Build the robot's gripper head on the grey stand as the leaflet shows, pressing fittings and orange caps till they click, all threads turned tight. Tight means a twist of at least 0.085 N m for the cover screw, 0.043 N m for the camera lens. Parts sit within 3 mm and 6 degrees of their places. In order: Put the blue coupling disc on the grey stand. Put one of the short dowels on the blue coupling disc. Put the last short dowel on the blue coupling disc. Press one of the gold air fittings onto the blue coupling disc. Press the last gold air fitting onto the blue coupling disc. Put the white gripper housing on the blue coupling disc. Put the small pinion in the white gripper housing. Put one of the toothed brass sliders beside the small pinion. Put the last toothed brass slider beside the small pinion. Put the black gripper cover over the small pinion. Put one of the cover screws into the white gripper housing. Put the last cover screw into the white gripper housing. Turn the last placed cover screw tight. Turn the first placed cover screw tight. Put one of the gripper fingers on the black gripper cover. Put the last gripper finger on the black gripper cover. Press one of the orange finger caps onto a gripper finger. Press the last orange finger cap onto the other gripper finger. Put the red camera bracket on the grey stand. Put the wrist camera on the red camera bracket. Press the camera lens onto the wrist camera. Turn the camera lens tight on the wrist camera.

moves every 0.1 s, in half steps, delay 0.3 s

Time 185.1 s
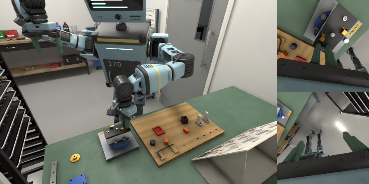C532 R395549425500600500402500519110e348530475 L487623376501600501429500570014e554561412

L500500500500394500500
L500500500500392500500
L500500500500390500500e502492501
L500500500500390500500
L500498500500390500500
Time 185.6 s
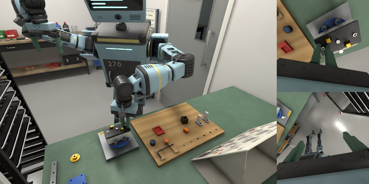C532 R394549425500600500402500519110e348530475 L487623376501600501401501512014e554561412

L500500500500392500500
L500500500500390500500
L500500500500390500500
L500500500500390500500e497490500
L500500500500390500500
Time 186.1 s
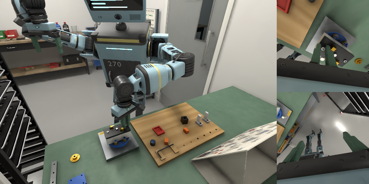C532 R394549425500600500402500519110e348530475 L488623376501600501432501427014e554560412

L500500500500390500500
L500502500501390498500
L500500500501390498500
L500498500498390499500
L500500500498390499500e500490500
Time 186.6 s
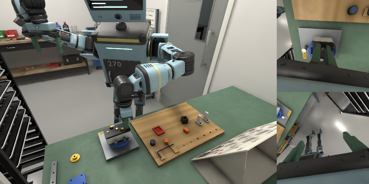C532 R394549425500600500402500519110e348530475 L488623376501600501539500408014e554559412

L500500500500392500500
L499500502500392500500
L500498500500390500500
L500500500500390500500
L500500500500398500500e497490500
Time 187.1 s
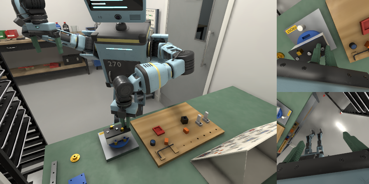C532 R394549425500600500402500519110e348530475 L488623376501600501597499476014e553557412

L500500500500436500500
hold
hold
L500500500500500500486
hold
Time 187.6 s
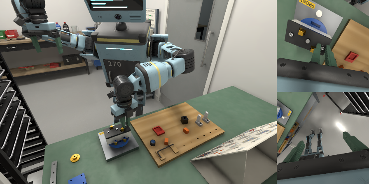C532 R394549425500600500402500519110e348530475 L487623376501600500578499562014e553556412

hold
hold
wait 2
L502500501501546498500
L502500501501594498500
L502500501500610500500
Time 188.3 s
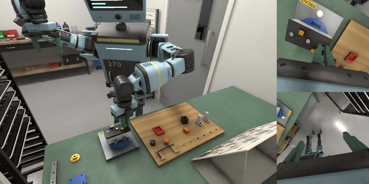C532 R394549425500600500402500519110e348530475 L487623376501600500578499563009e553556412

L502500501500610500500
L502500501500610500500
L502500501500610500500e500500500
L502500501500610500500
L502500501500612500500
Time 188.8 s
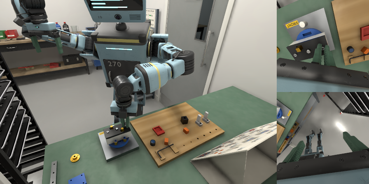C532 R394549425500600500402500519110e348530475 L487623376501600500598499482009e553557412

L502500501500610500500
L502500501500610500500
L502500501500610500500
L502500501500610500500
L502500501500610500500e498498499
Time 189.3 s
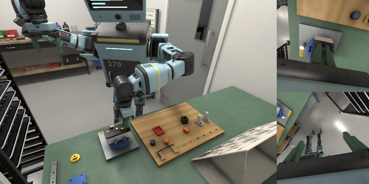C532 R394549425500600500402500519110e348530475 L487623376501600500543500410009e554559412

L502500501501610498500
L502500501501610498500
L502500501500610500500
L502500501502610501500
L502500501502610501500
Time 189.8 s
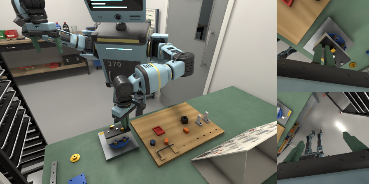C532 R394549425500600500402500519110e348530475 L487623376501600500436501424009e554559412

L502500501500610500500e498498499
L502500501500610500500
L502498501500610500500
L502498501500602500510
L502500501500564500505
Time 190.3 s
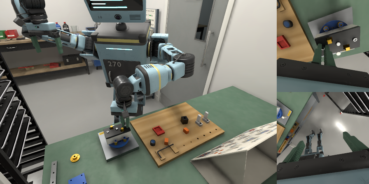C532 R394549425500600500402500519110e348530475 L487623376501600500402501518009e554560412

L500500500500522500500
hold
L500500500500492500500
L500500500500452500500
L500500500500412500500
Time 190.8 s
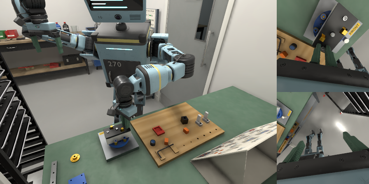C532 R395548425500600500402500519110e348530475 L487623376501600501429500570014e554561412

L500500500501394498500e497492500
L500500500501392498500
L500498500498390499500
L500500500500390500500
L500500500500390500500
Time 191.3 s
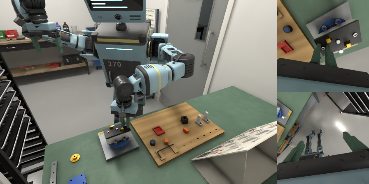C532 R395548425500600500402500519110e348530475 L488623376501600501401501512014e554561412

L500500500500390500500e502492501
L500500500500390500500
L498498499500390500500
L500502500500390500500
L500500500498392499500
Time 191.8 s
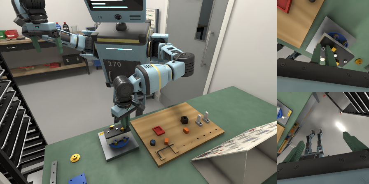C532 R395549425500600500402500519110e348530475 L488623376501600501440501420014e554560412

L500500500498390499500
L500500500500390500500e497490500
L500500500500390500500
L500498500500390500500
L500502500500390500500
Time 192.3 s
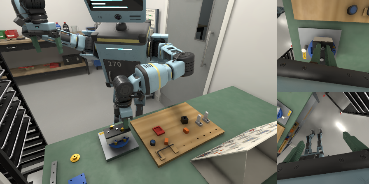C532 R395549425500600500402500519110e348530475 L487623376501600500539500408014e554559412

L500500500500390500500
L500498500500392500500
L500500500500390500500e497490500
L500500500500390500500
L500500500500398500500
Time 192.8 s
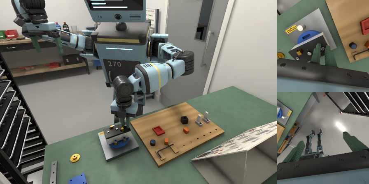C532 R395549425500600500402500519110e348530475 L487623376501600501599499487014e554558412

L500502500500436500500
L500500500500478500500
hold
L500498500500500500486
L500500500
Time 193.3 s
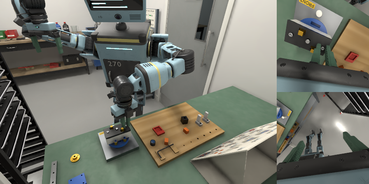C532 R394549425500600500402500519110e348530475 L487623376501600500578499562014e553556412

L500500500
hold
hold
hold
L502500501501546498500
L502500501501594498500
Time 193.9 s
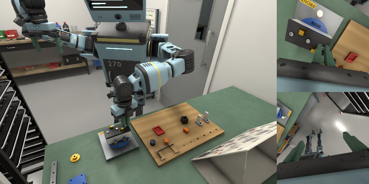C532 R394549425500600500402500519110e348530475 L487623376501600500578499563008e553556412

L502500501500610500500
L502500501500608500500
L502500501500608500500e500500500
L502500501500610500500
L502500501500610500500
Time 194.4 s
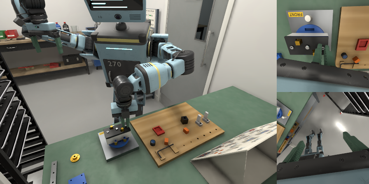C532 R394549425500600500402500519110e348530475 L487623376501600501598499522008e553557412

L502500501500610500500
L502500501500610500500
L502500501500610500500
L502500501500610500500e498498499
L502500501501610498500
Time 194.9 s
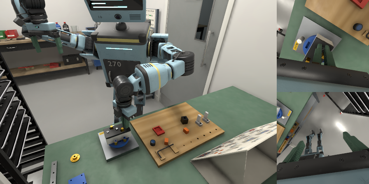C532 R394549425500600500402500519110e348530475 L487623376501600500561500420008e554558412

L502500501501610498500
L502500501500608500500
L502500501502608501500
L502500501500610500500
L502500501500610500500
